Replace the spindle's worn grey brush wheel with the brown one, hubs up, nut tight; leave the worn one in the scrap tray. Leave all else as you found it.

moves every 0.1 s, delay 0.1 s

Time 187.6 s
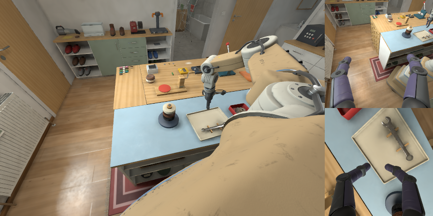C547 R585646387531595508475516405031t500474646i500522646e587548353 L365562212514551585599491489126t500575646i500426647e410534134 E458548

R522532477491473493500e519507489
R520531476492476493500
R520531475492479493500
R519530476493483493500
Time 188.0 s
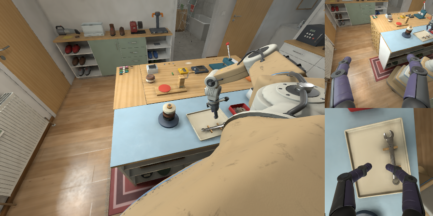C547 R595659375538592510517503402031t500476646i500524647e590553351 L365562212514551585599491489126t500575646i500426647e410534135 E458548

R517527479496490494500e510507493
R513521484499496496500e511504493
R509513492e509500495
R503507499e505496498
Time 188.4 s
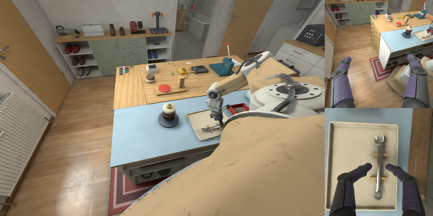C547 R600666368543590511527499404031t500476646i500524647e591557350 L365562212514551585599491489126t500575646i500426647e409534135 E458548

hold
hold
hold
hold
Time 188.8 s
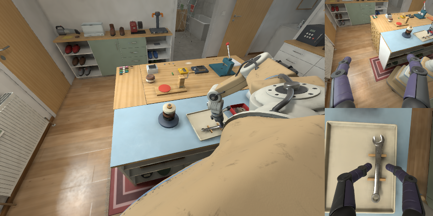C547 R600667368543590511527499404031t500476646i500524647e590557350 L365562212514551585599491489126t500575646i500426647e410534135 E458548

R502504502
hold
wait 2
R501515502500501500500
R501525502
